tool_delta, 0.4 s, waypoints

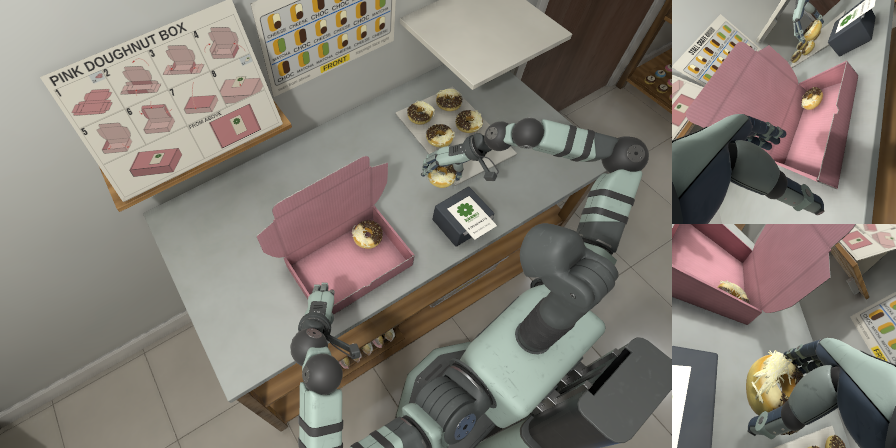R 219 1063 759, -11 99 2, -98 -11 18, 76, tips 11 -3 104, 18 89 104, 3 82 105, -10 81 102. L -85 1024 366, 1 98 18, -8 18 -98, 79, tips 13 7 104, 18 -84 106, 3 -85 106, -11 -86 102. Base. Camera 1987, -6 86 50, 100 7 0

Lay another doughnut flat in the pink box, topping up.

R577553517500500505498t500502501i500500500m500499500r500499500 L500500500500500500499t500500500i500498500m500500500r500500500 B500500500
